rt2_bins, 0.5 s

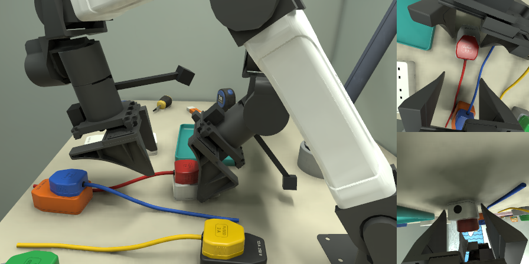R 250 89 17, 69 -8 -71, 8 100 -4, 75. L 341 95 71, -26 -6 -96, -2 100 -5, 75. Camera 291 553 307, -5 -92 -38, -100 4 4

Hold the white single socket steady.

0 129 128 127 127 127 128 79 128 128 128 128 128 128 0
